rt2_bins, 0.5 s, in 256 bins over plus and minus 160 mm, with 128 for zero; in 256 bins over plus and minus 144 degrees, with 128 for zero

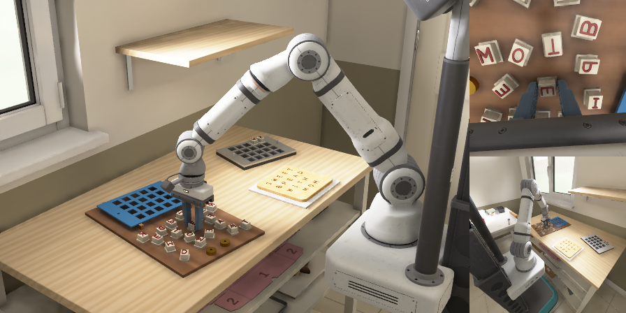R 514 285 31, 0 -1 -100, 100 -3 0, 28. Base. Camera -370 1370 834, 52 -76 -40, -82 -57 0

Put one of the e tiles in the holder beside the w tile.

0 128 128 133 128 128 128 255 128 128 128
